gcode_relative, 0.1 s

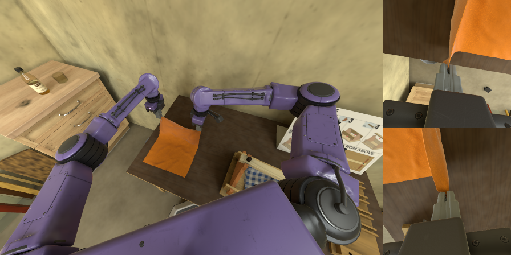R 467 -174 172, 0 0 -100, 78 -63 0, 2. L 616 11 168, -1 0 -100, -78 63 1, 2. Base. Head -17 55. Camera 120 -23 710, 55 -17 -82, -30 -95 0

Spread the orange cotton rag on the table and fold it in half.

T1 G91 G1 X0.0 Y0.0 Z0.0 A0.0 B0.0 C0.0 S3.4
T2 G91 G1 X0.0 Y0.0 Z0.0 A0.0 B0.0 C0.0 S0.0
